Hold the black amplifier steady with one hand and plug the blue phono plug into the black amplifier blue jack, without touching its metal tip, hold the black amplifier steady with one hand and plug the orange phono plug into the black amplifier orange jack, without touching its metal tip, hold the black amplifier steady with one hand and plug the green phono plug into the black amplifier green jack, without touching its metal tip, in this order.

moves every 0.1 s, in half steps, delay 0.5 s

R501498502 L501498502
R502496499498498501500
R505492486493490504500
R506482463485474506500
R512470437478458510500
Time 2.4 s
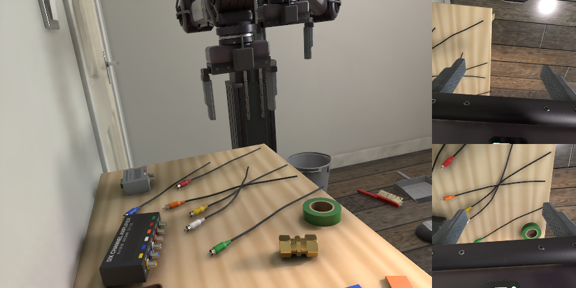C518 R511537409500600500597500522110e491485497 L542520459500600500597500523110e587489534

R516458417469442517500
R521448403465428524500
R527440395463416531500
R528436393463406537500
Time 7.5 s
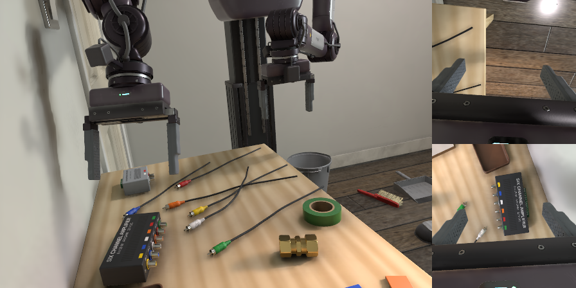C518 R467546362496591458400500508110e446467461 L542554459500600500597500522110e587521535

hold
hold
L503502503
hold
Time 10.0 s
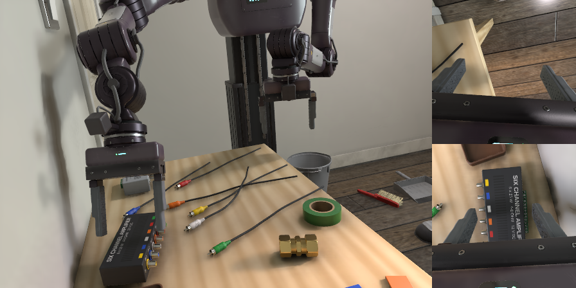C518 R462566359500591458400500501080e451481460 L542564459500600500600500495110e586532535

R503510503 L501460487467500522500
L501462487469500521500
R501500504 L501466487472500518500
L500478492482500511500
hold
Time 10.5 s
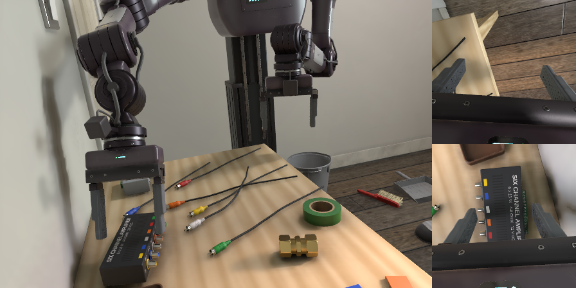C518 R462568359500591458400500501080e452482459 L542561458494599492600505494110e587533539

L502498501
hold
R501496504500500500460 L501500502499504498500
R502496506500500500460 L501500504493522491500
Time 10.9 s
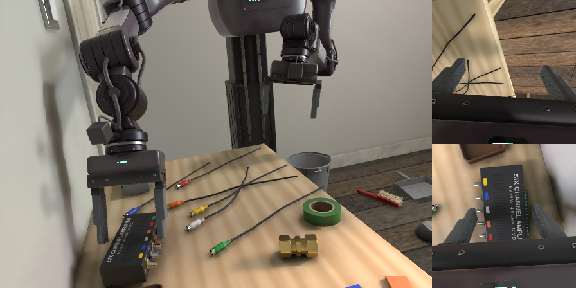C518 R462569358500591458400500501080e453483459 L542553454479593468598519491110e590534549

R503496503500500500460 L501498504487546485500
L502498501482570474500
R501496504500500500460 L501498502478588467500
R501498504500500500490 L501500502478596465500
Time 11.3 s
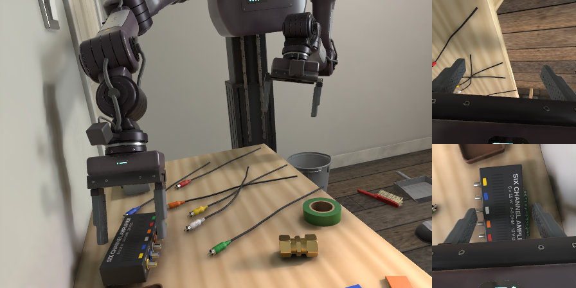C518 R462570358500591458400500501080e453483459 L542552454478591466598520491110e590534550

R501498504500500500490 L501500502476598465500
R501498504500500500490 L502498501475598463500
L502498501475596463500
L501498502476596465500
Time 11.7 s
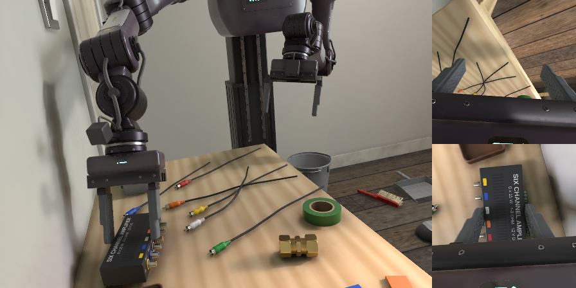C518 R462569358500591458400500501060e454483459 L542552454478591466590506458110e589534550

L501500504478596465500e481498491
L501500504477596463500e492500494
L502498501475596463500e496500493
L502498501476590467500e499500496
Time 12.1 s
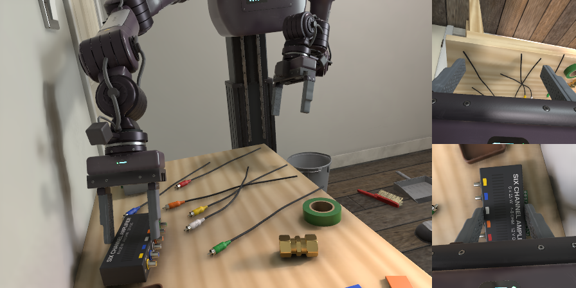C518 R462569358500591458400500501059e454483459 L542552454478591466535474410110e585533550

L501498502482578472500e499498498
L501498502489546484500
L501500502495514495500
hold
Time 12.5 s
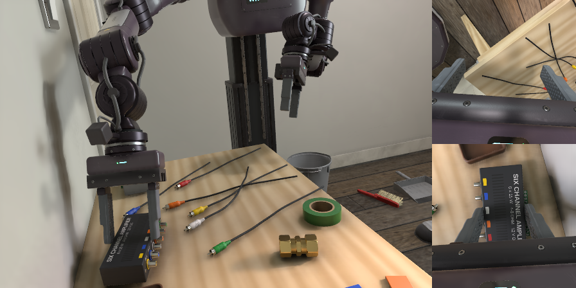C518 R462569358500591458400500501059e454483459 L542552454478592466466460415110e581533549

L502498501500500500500
hold
hold
R508476506 L497496505492512500500
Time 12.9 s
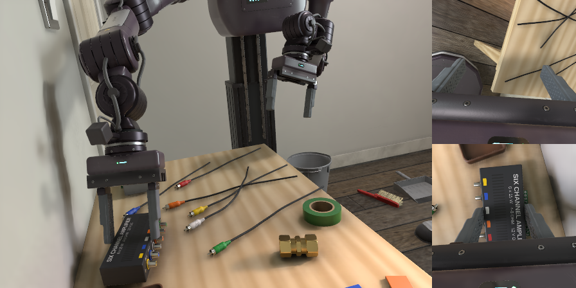C518 R462569358500591458400500501059e454483459 L542552454478591466415465461110e581533549

R517454510500502500500 L494492508482524503495
R533436516 L494492510478528504500
R545434527500506500500 L494492510480528501493
R550448538500518500500 L494490510480528501500
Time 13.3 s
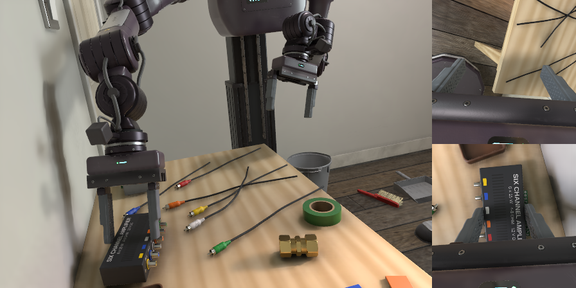C518 R462569358500591458400500501059e454483459 L542552454478591466414465462110e581533548

R550470546500530500500 L492490508478530504500
R554488552500536500500 L492492508480530503497
R557494557500538500500 L494492508480528503495
R558496559500536500500 L494492508480528503500
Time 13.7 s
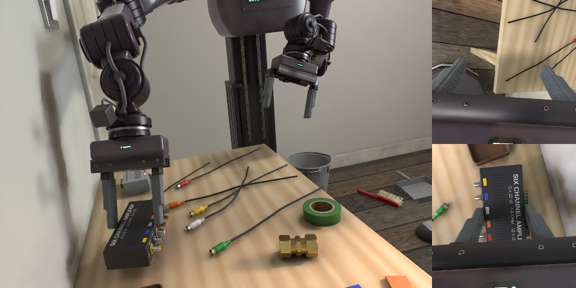C518 R466562360499591458400500502059e449480460 L541551455472587460411461478110e585533552

R556498561500536500500 L492492510478528502497
R550498567500536500500 L492490510478528502500
R539500574500536500500e522510490 L492490510480528503500e525498501
R523498577500532500500e509488489 L492492510482526503500e515498502
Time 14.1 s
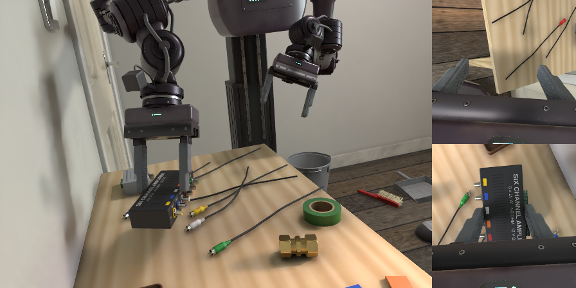C518 R475555368492591459402500518059e446480462 L540549456462581455409459502100e592534554

R513498577500526500500e500454484 L492494510484524502500
R505500586502526499500e497428480 L494494510484524502495
R498500598502530499500e501418481 L496494509482524503500
R495500609502534501500e509420481 L495492512480526503500
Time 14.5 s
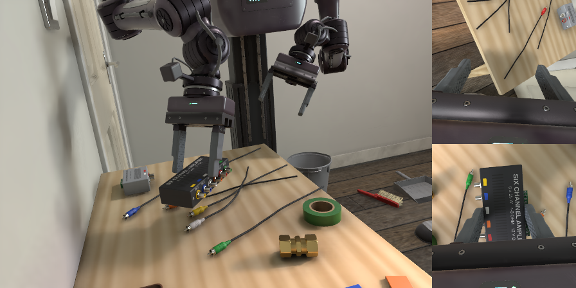C518 R488555383480591463412500548059e449484461 L537547458450572452414460531095e604533555

R492500614502534501500e516428483 L494492514480528501500
R492500612502534501500e519440484 L493490512478530502495
R494500612502536499500e525448487 L493490512478530504500
R494500612502536501500e524460489 L493490512480528503500
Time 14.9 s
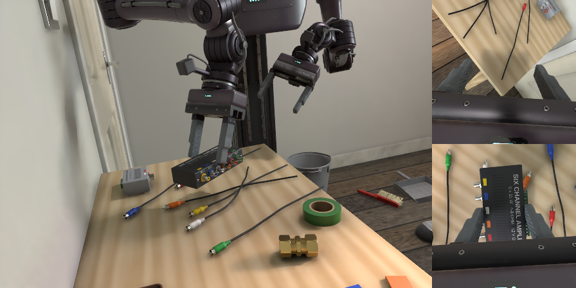C518 R491555400473591467425501566059e449475459 L536546459439565454423465552090e608532556

R494502612502534501500e526472489 L494492514480528501500
R496506607502532501500e532474487 L494492514480528501495e512494482
R496514592500528500500e539478485 L494492514480530503500e512500476
R496528568501522502500e536494486 L494494514480530503500
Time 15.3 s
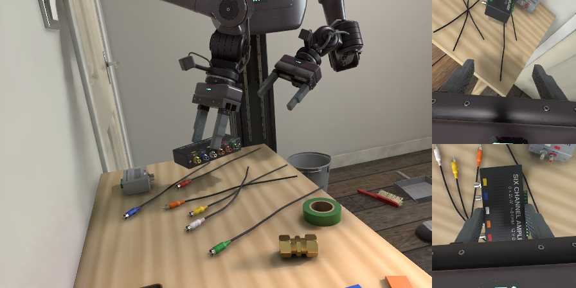C518 R490556424466591476444501583059e451460456 L534544462429557458437474573085e613531555

R498544538e532518487 L495490512480528501500
R500552516e524532489 L495494512484524500500
R502542506e513526494 L496496507490512501500e505502486
R501526502e506516498 L499498502496502501497
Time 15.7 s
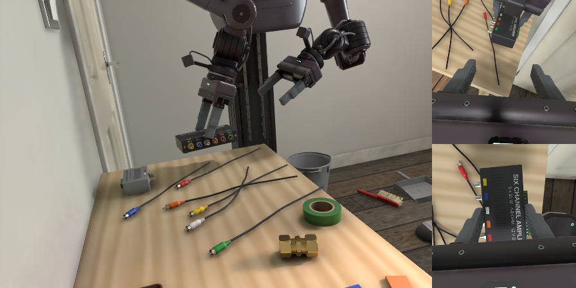C518 R488557447461591486466500594059e456452454 L532542464420550467455486588080e616530552

R499510502e502508499 L501498504501500502497
L501496502500500500497
L501500502
hold
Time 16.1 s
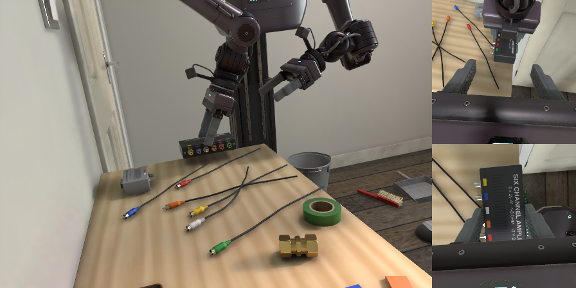C518 R487565456459590490476500597059e463455451 L531541466414545476472497596080e619529548

hold
hold
hold
hold
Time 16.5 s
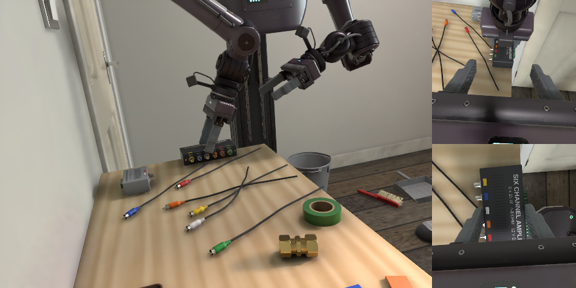C518 R487569456459590490476500597059e464457451 L531541467413544478476500597077e619530547

L499498502
hold
hold
R501498502
hold
hold
hold
R501498502500500500517
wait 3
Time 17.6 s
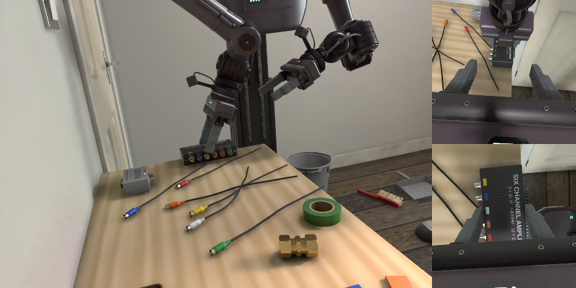C518 R487569456459590490476500597059e464457451 L530541467413544478476500597077e619530547

hold
R501486502 L489504499
R498466501499500498494 L472512495
R489458482499498498500 L452522491
R474462459500494500487 L432530488
R462476436501490502500 L420534483e446512476
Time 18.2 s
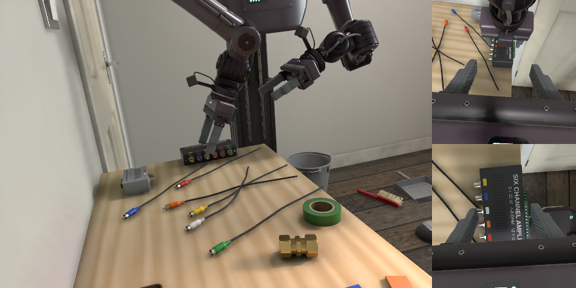C518 R487569456459590490476500597076e464457451 L530541467413544478476500597077e619530547

R454494415500486500479 L416538482e448508471
R449502406500484500500 L419540483500502500500e474500457
R449504406500484500492e462504519 L425542485e495492445
R452504408500484500500e462518519 L443540489e503490449
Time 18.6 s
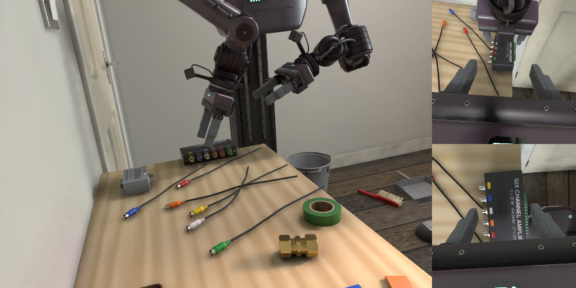C518 R487563455460591489475500597076e461453452 L525544465413544478476500597077e615531545

R452504408500484500493e464530518 L461534492e502492462
R450504408498484501500e471532514 L478520496e501494475
R450504408498484501492e482530509 L492506500e501496489
R452504408498484499500e491530505 Le501498496
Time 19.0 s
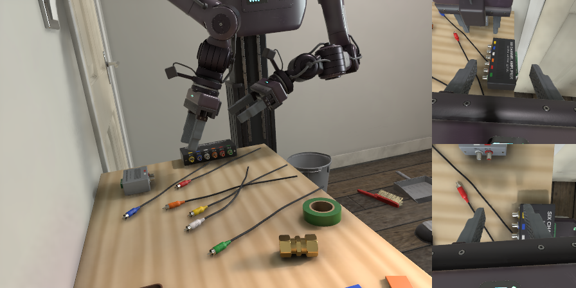C518 R477561437460591486466500594055e451449456 L506552461413544479477500597077e606533538

R453504411498484501497e499526498
R460502424500486500500
R471502442500490500500
R486500464498494501500
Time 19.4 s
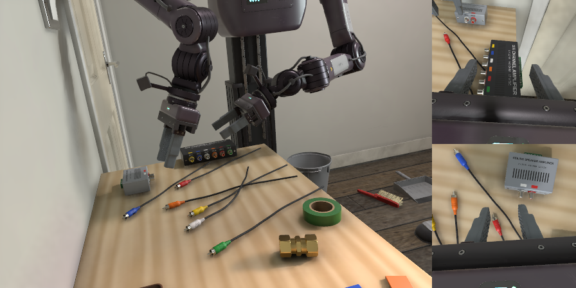C518 R466563415462591482455499589040e443454460 L496560458413544479477500597077e606531530

hold
R501496502
R501496504
hold
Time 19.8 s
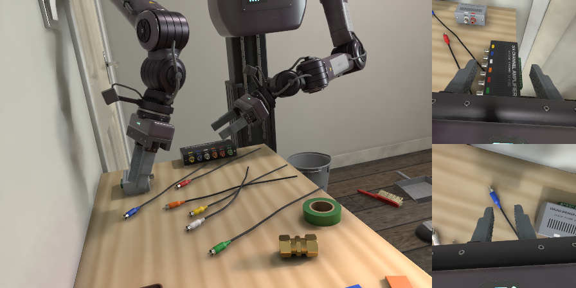C518 R455564396465591478445499584029e443459461 L496560458413544479477500597077e607531529

R503510503500498500500 L498508501e502500493
R505528505498494501500 L492520502498498501500e505498486
R505536505498492501500e500528500 L492526502e506494486
R504534505498494501500e502530501 L494522502e505494486
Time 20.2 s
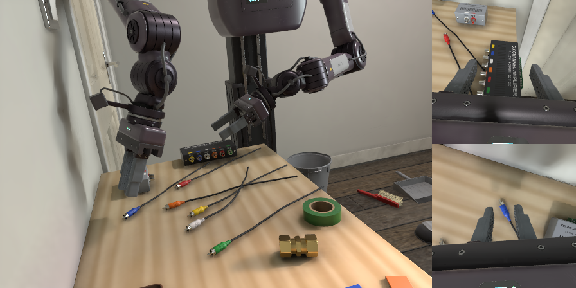C518 R453564391465591477443499582029e444460460 L496560458413544479477500597077e607531529

R502530506 L499520502e505496486
R502524501499498498500 L501520504e505496488
R502514501 L503514503e504496491
Le500498494
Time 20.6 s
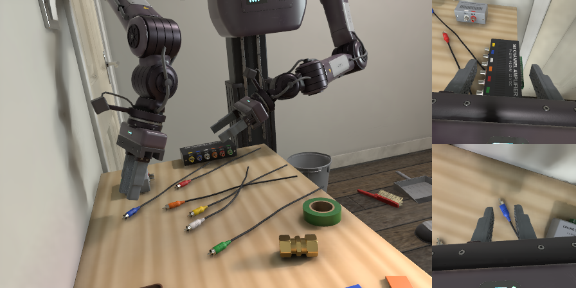C518 R453567391466591476441500581029e444461460 L495562458413544478476500597077e607531528

hold
hold
R503500503500500500471 L501498502500498500460
L501498502500498500460
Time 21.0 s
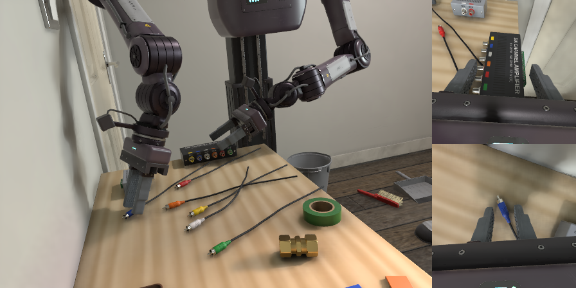C518 R453575391467591474439500579029e445466460 L494567458413544478476500597077e609530526

L501500502500500500460
hold
L502498501500500500460
L502498501500500500460
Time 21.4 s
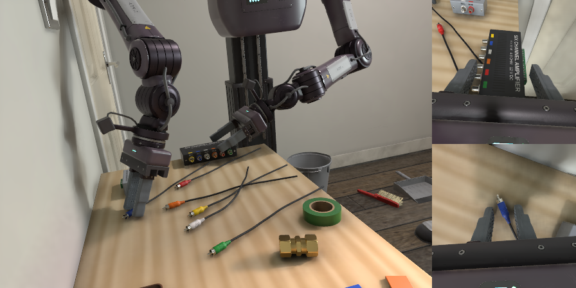C518 R454575391467591474439500579029e445466460 L494568458413544478475500597077e609529526

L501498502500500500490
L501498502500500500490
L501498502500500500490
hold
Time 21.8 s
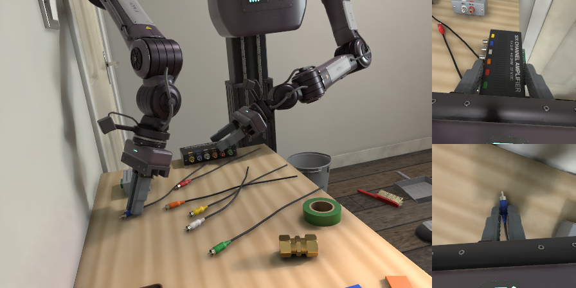C518 R454575392467591474439500579010e445466460 L494568458413544477475500597060e609530526

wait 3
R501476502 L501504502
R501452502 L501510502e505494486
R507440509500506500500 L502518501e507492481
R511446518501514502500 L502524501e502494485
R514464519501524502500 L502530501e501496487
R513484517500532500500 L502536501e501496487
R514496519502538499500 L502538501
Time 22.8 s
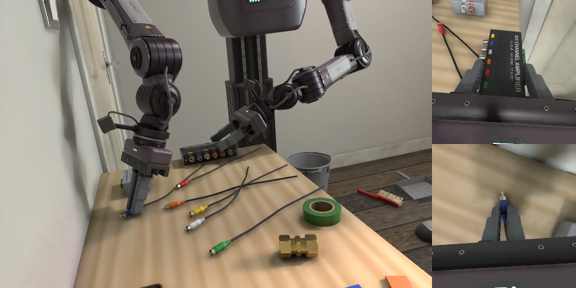C518 R454574392467591474439500579010e444465460 L494568458413544477475500597060e609530526

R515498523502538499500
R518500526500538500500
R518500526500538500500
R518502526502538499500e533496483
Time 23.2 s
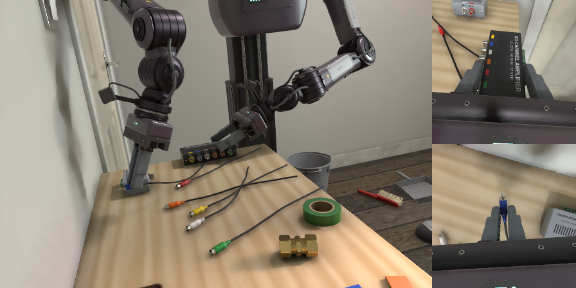C518 R456562395464591477447501585010e443461461 L494568458412541477475500597060e611528523

R520500526500538500500e538492479
R520500526501536502500e533492485
R520502526502536499500e535488484
R520500526500538500500e532488487
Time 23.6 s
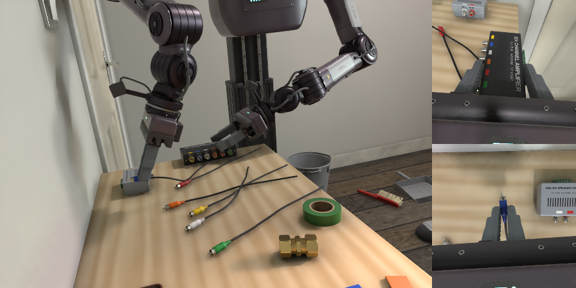C518 R460562400460591488474501596010e448463457 L494568458411540477475500597060e611528522

R520500526500538500500e532486487
R520500526502538499500e530486490 Le493502496
R521500525502538499500e526492489
R520502526500538500500e521494492
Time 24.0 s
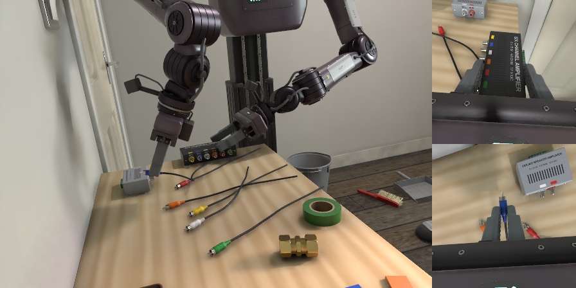C518 R464562406458591500502500600010e455462454 L494568458411540477475500597060e611528522

R520502526500538500500e515498494
R521500525499536498500e508498498
R522502527502536499500e509498495
R521500525502538499500e507500496
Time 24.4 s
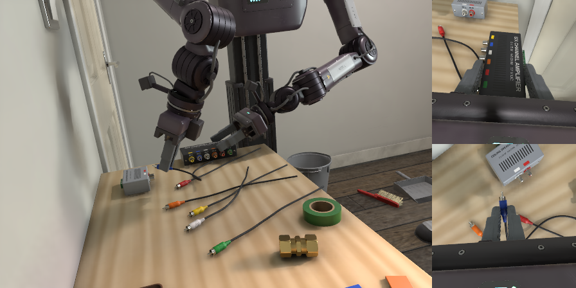C518 R469562411460591513531500595010e461459451 L494568458411540477475500597060e611528522

R521500525500538500500e502500499
R521502525499538498500e499496502
R521502525499536498500e492498502
R521502523502536499500
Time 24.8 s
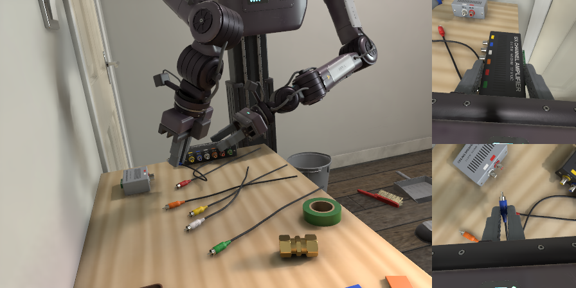C518 R474562417465591524557501582010e464458451 L494568458411540477475500597060e611528522

R521504523502538499500e492506502
R518506522500538500500e488500503
R517510522499536498500e483500507
R512520528499526498500e477512508
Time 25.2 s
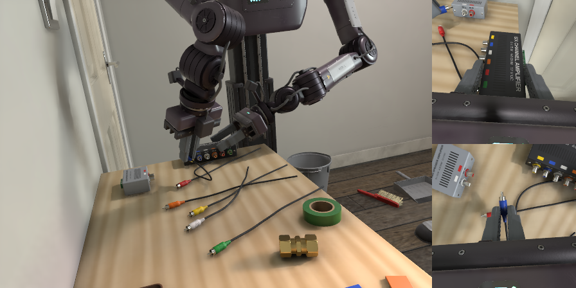C518 R480562423473591533578500562010e465457450 L494568458411540477475500597060e611528522

R509528531500514500500
R502536529500506500500
R496538524
R494526514
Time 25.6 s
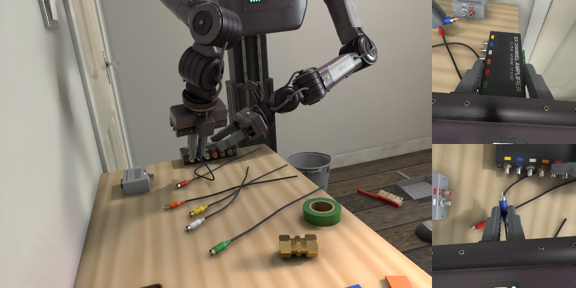C518 R485563428484591539593501537010e462458451 L494568458411540477475500597059e611528523

hold
hold
hold
hold
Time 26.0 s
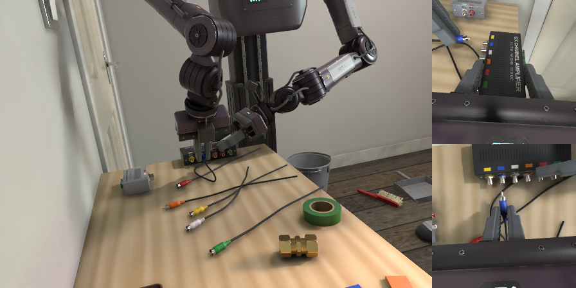C518 R487569435489591541597500525010e458461453 L494568458411540477475500597059e611528523

hold
R497502497
R496504495
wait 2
R497502503
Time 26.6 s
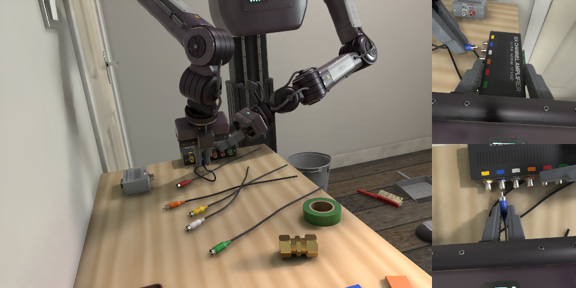C518 R486572436489591541597500525010e457463453 L494568458411540477475500597059e611528522

R498502507
R498502509
R496500509
R496500507
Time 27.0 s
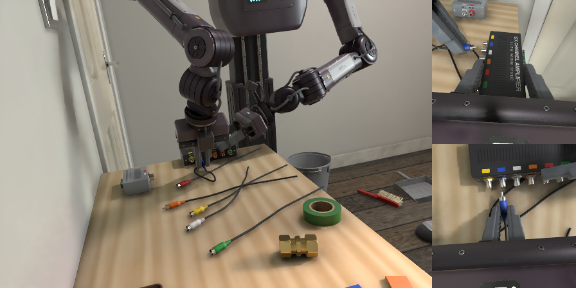C518 R486572436489591541597500525010e458463453 L494568458411540477475500597059e611528523

R496500507
R494502510
R495502514
R494502514
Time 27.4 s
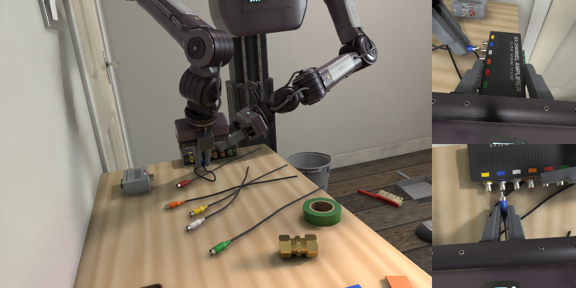C518 R486573437489591541597500525010e457463453 L494568458411540477475500597059e611528522

hold
R495502514504502501500
hold
hold
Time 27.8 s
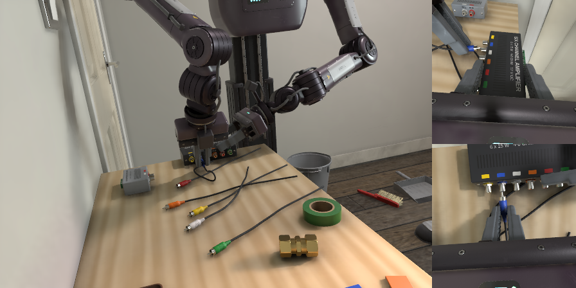C518 R486572437490591539597500525010e455463454 L494568458411540477475500597060e611528523

hold
hold
R495502512
R495504512
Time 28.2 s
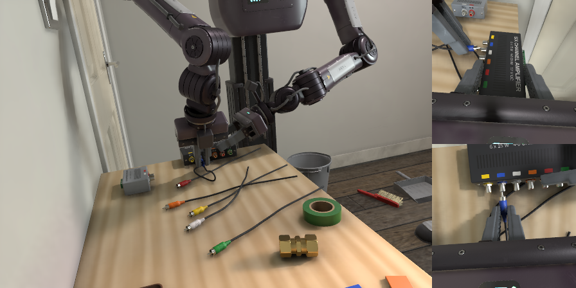C518 R486572437490592539597500524010e454462454 L494568458411540477475500597059e611528523

R494502510
R494500510
R496500509
hold
R498500509
hold
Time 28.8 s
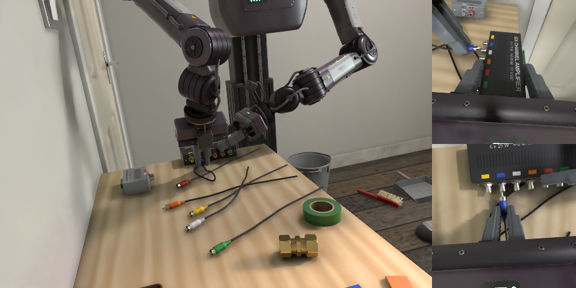C518 R486572437490591539597500524010e455463454 L494568458411540477476500597059e611528523

R499504511
R498504509
R496506507
hold
R494506508
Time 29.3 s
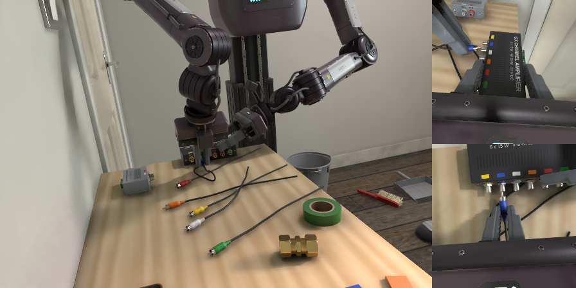C518 R486572437490591539597500524010e455463454 L494568458411540477476500597060e611528523

R491504507
R490502507
R490500507
R491498507
